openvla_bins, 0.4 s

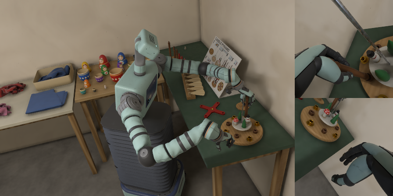R 365 233 1246, 15 81 57, 90 -35 25, 35, tips 12 15 104, 18 63 106, 4 63 105. L 558 35 1471, 15 79 59, -93 -8 35, 11, tips 12 -27 104, 17 -51 105, 3 -49 105. Base. Camera 1897, -16 -81 -57

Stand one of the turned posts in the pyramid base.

128 128 128 128 128 128 111 128 128 128 128 128 128 128 128 128 130 138 135 128 128 128 0 128 128 128 128 128 128 128 128 128 128 128 128
